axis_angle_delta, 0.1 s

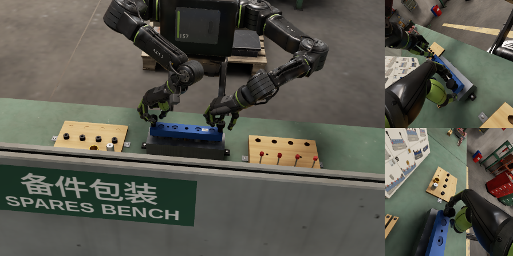R 514 -98 935, 2 0 -100, -15 -99 0, 14, tips -7 33 119, 22 47 119, 9 77 126, -10 43 56, -22 42 51. L 506 117 937, 0 0 -100, 28 96 -1, 41, tips 15 -17 124, 24 -75 125, 6 -72 125, -10 -41 62, -21 -39 58. Base. Camera 1545 72 1869, -73 -3 -68, -8 100 4

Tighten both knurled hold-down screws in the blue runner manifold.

right position: -1.0 -0.3 0.3; rotation: -0.09 0.34 0.93 2.1; gripper: 4.7; thumb: 1.7 -1.4 0.5; index: 0.2 3.5 0.6; middle: -0.3 0.6 -0.1; ring: 0.1 -0.4 0.5; little: 0.0 -0.2 0.4
left position: -0.2 0.1 0.0; rotation: 0.12 -0.10 0.99 2.5; gripper: 4.5; thumb: 0.0 0.0 0.0; index: -0.1 0.0 0.0; middle: 0.0 -0.5 0.0; ring: 0.0 0.0 0.2; little: 0.0 0.0 0.1
